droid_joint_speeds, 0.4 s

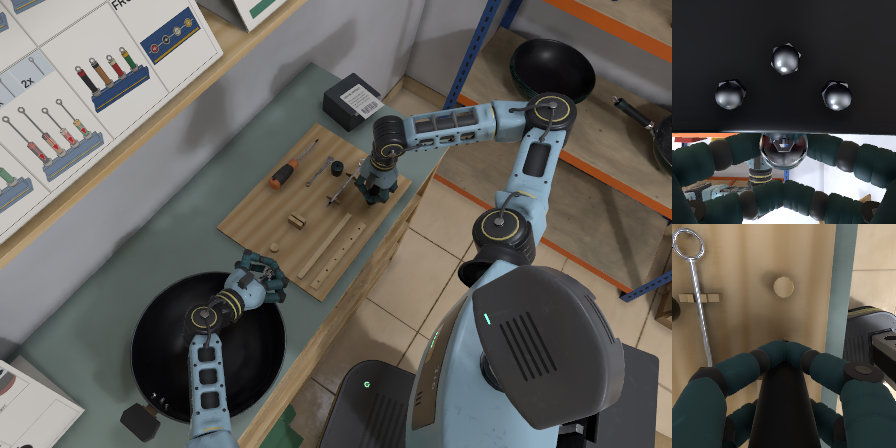R joints 60 102 -74 126 -94 76 39, 329 -414 85, 0 -1 -100, -97 23 0, 0, tips 20 -4 128, 19 6 129, -19 3 128, -19 -3 128. L joints 74 17 -96 70 -27 47 -1, 465 -136 114, -25 -89 -37, 96 -26 0, 20, tips 19 18 107, 19 -18 108, -19 -5 106, -19 5 106. Torso joints 725. Base. Camera 275 225 1090, 9 -46 -88, -93 -36 9

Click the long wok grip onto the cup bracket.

[0.04, 0.04, 0.09, 0.03, 0.08, 0.11, -0.01, 1.00, 0.000, 0.000, 0.001, 0.000, 0.000, 0.002, 0.000, -0.001, 0.000, 0.000, -0.002, 0.000, 0.00, 0.00, 0.00, 0.00, 0.00, 0.00, 0.00, 0.95, 0.000, 0.000, 0.000, 0.000, 0.000, 0.000, 0.000, 0.000, 0.000, 0.000, 0.000, 0.000, 0.000, 0.000, 0.000, 0.000]
